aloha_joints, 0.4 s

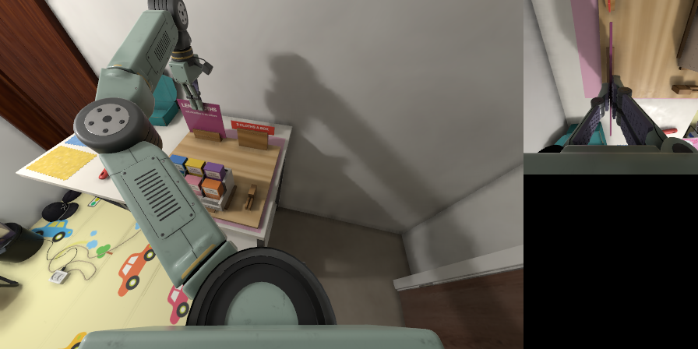R joints -49 108 82 54 80 105 98, 826 226 171, 2 -1 -100, -96 26 -2, 2. Torso joints 577. Base. Camera 232 0 500, 63 0 -78, 0 -100 0
[-0.858, 1.877, 1.431, 0.935, 1.393, 1.839, 1.711, 0.02, 0.577, 0.000, 0.000, 0.000]

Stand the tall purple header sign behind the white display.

[-0.842, 1.897, 1.428, 0.897, 1.389, 1.859, 1.729, 0.00, 0.577, 0.000, 0.000, 0.000]
